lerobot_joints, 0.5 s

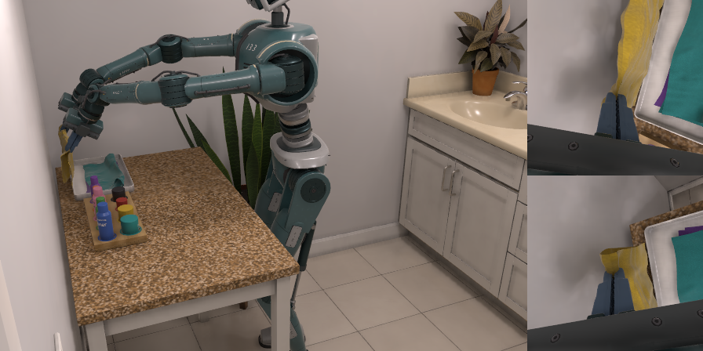R joints 89 13 -110 44 -106 53 -55, 736 -189 169, 55 -15 -82, -83 -17 -53, 2. L joints 85 2 -100 47 71 -51 -28, 696 -6 166, 55 -14 -82, -83 -17 -53, 2. Torso joints 463. Base. Camera 390 1714 785, -16 -90 -40, -98 18 -1
{"right_j1.pos": 89.3, "right_j2.pos": 13.2, "right_j3.pos": -109.6, "right_j4.pos": 43.8, "right_j5.pos": -105.9, "right_j6.pos": 53.3, "right_j7.pos": -54.9, "right_grip.pos": 2, "left_j1.pos": 85.3, "left_j2.pos": 1.6, "left_j3.pos": -99.6, "left_j4.pos": 46.8, "left_j5.pos": 70.9, "left_j6.pos": -51.2, "left_j7.pos": -27.5, "left_grip.pos": 2, "t1.pos": 462.6, "forward.pos": 0.0, "left.pos": 0.0, "turn_left.pos": 0.0}

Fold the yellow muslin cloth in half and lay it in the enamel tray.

{"right_j1.pos": 89.5, "right_j2.pos": 15.8, "right_j3.pos": -110.8, "right_j4.pos": 49.1, "right_j5.pos": -108.3, "right_j6.pos": 52.1, "right_j7.pos": -51.1, "right_grip.pos": 0, "left_j1.pos": 84.8, "left_j2.pos": 2.8, "left_j3.pos": -100.6, "left_j4.pos": 50.0, "left_j5.pos": 68.5, "left_j6.pos": -50.6, "left_j7.pos": -23.7, "left_grip.pos": 0, "t1.pos": 462.6, "forward.pos": 0.0, "left.pos": 0.0, "turn_left.pos": 0.0}
